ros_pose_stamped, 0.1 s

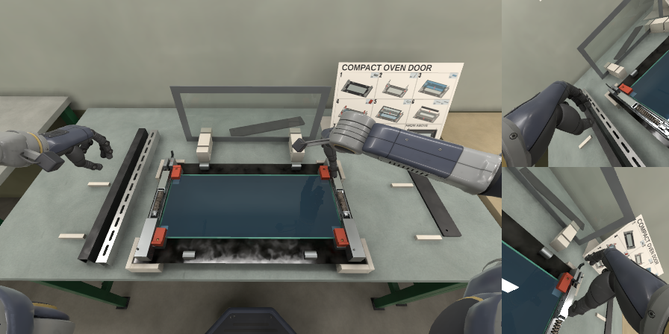R 544 -235 952, 0 -26 -97, 100 -1 0, 96, tips 16 -12 123, 23 105 125, 5 102 126, -10 40 66, -21 39 60. L 469 372 1030, 17 -5 -98, -95 25 -18, 17, tips 15 -31 125, 23 -63 125, 6 -63 126, -10 -40 66, -21 -40 59. Base. Head 0 51. Camera 109 1 1453, 62 0 -78, 0 -100 0
right_pose: {position: {x: 0.5440, y: -0.2349, z: 0.9523}, orientation: {x: 0.703, y: 0.699, z: -0.091, w: 0.092}}
right_gripper: {position: 0.0960}
right_thumb: {thumb_x: 0.0155, thumb_y: -0.0115, thumb_z: 0.1232}
right_index: {index_x: 0.0232, index_y: 0.1048, index_z: 0.1246}
right_middle: {middle_x: 0.0054, middle_y: 0.1024, middle_z: 0.1255}
right_ring: {ring_x: -0.0100, ring_y: 0.0404, ring_z: 0.0661}
right_little: {little_x: -0.0211, little_y: 0.0386, little_z: 0.0597}
left_pose: {position: {x: 0.4694, y: 0.3718, z: 1.0304}, orientation: {x: -0.607, y: 0.789, z: -0.073, w: 0.053}}
left_gripper: {position: 0.0173}
left_thumb: {thumb_x: 0.0150, thumb_y: -0.0307, thumb_z: 0.1246}
left_index: {index_x: 0.0234, index_y: -0.0630, index_z: 0.1252}
left_middle: {middle_x: 0.0063, middle_y: -0.0629, middle_z: 0.1256}
left_ring: {ring_x: -0.0100, ring_y: -0.0404, ring_z: 0.0662}
left_little: {little_x: -0.0212, little_y: -0.0395, little_z: 0.0594}
base: {forward: 0.0000, left: 0.0000, turn_left: 0.000}
head: {pan: -0.001, tilt: 0.895}

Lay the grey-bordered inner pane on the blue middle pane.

right_pose: {position: {x: 0.5441, y: -0.2349, z: 0.9523}, orientation: {x: 0.703, y: 0.699, z: -0.091, w: 0.092}}
right_thumb: {thumb_x: 0.0156, thumb_y: -0.0119, thumb_z: 0.1230}
right_index: {index_x: 0.0230, index_y: 0.1059, index_z: 0.1247}
right_middle: {middle_x: 0.0062, middle_y: 0.1058, middle_z: 0.1254}
right_ring: {ring_x: -0.0101, ring_y: 0.0407, ring_z: 0.0657}
right_little: {little_x: -0.0208, little_y: 0.0386, little_z: 0.0597}
left_pose: {position: {x: 0.4693, y: 0.3716, z: 1.0305}, orientation: {x: -0.607, y: 0.789, z: -0.073, w: 0.053}}
left_gripper: {position: 0.0169}
left_thumb: {thumb_x: 0.0150, thumb_y: -0.0300, thumb_z: 0.1246}
left_index: {index_x: 0.0234, index_y: -0.0631, index_z: 0.1252}
left_middle: {middle_x: 0.0063, middle_y: -0.0626, middle_z: 0.1256}
left_ring: {ring_x: -0.0101, ring_y: -0.0402, ring_z: 0.0655}
left_little: {little_x: -0.0215, little_y: -0.0395, little_z: 0.0587}
base: {forward: 0.0001, left: 0.0000, turn_left: 0.000}
